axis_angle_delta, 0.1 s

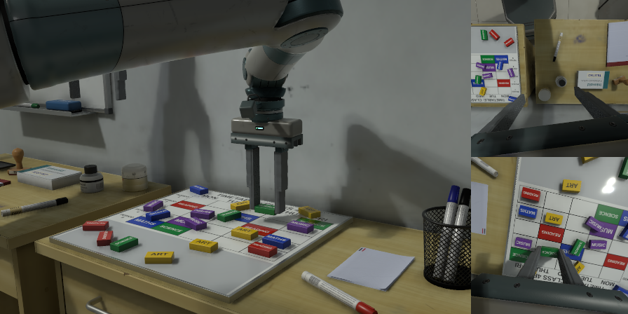R 680 -344 797, 0 0 -100, 7 100 0, 43. L 723 106 993, 0 0 -100, 0 100 0, 128. Base. Camera -201 -762 1107, 86 47 -22, 48 -88 -3

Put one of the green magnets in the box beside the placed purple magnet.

right position: -0.2 -0.5 -0.3; rotation: -0.01 0.02 -1.00 3.8; gripper: 4.1
left position: 0.0 0.0 0.0
base: 0.0 0.0 0.0
